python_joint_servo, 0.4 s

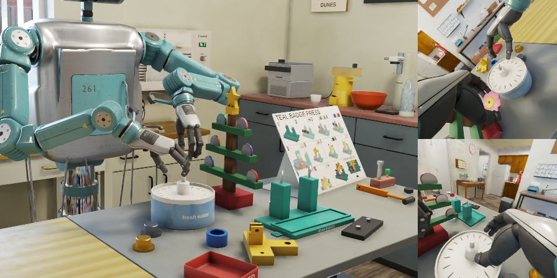R joints 36 20 -33 98 43 -58 35, 537 -37 149, -2 58 -82, 97 20 11, 51, tips 12 13 124, 21 79 125, 4 79 125. L joints 63 38 -74 126 32 -85 66, 438 95 160, 1 0 -100, -97 25 -1, 46, tips 16 -16 125, 22 -77 125, 4 -77 125. Torso joints 344. Base. Camera 1558 -922 488, -70 69 -19, 70 72 3
right.servo_j([0.623, 0.352, -0.578, 1.718, 0.745, -1.017, 0.611])
right.gripper.move(0.051)
right.move_thumb(0.012, 0.013, 0.124)
right.move_index(0.021, 0.079, 0.125)
right.move_middle(0.004, 0.079, 0.125)
left.servo_j([1.101, 0.666, -1.283, 2.198, 0.563, -1.487, 1.148])
left.gripper.move(0.046)
left.move_thumb(0.016, -0.016, 0.125)
left.move_index(0.022, -0.077, 0.125)
left.move_middle(0.004, -0.077, 0.125)
torso.move(0.344)
base.move(0.000, 0.000, 0.000)

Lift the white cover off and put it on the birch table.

right.servo_j([0.769, 0.282, -0.719, 1.725, 0.546, -1.255, 0.663])
right.gripper.move(0.050)
right.move_thumb(0.015, 0.014, 0.124)
left.servo_j([0.932, 0.734, -1.369, 2.173, 0.357, -1.359, 1.208])
left.gripper.move(0.031)
left.move_thumb(0.019, -0.056, 0.111)
left.move_index(0.020, -0.051, 0.118)
left.move_middle(0.004, -0.062, 0.121)
